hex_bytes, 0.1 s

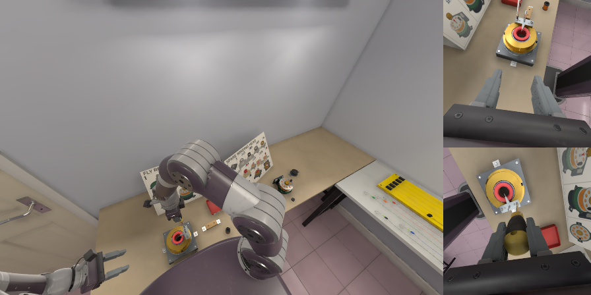R -200 683 275, -1 100 0, -30 -1 95, 32. L -391 732 116, 56 72 42, 56 5 -83, 50. Base. Camera 938, 0 69 73, 100 0 0

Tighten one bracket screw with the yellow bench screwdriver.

7FC80E8007F3805A85FF2800800800800800800772800800800
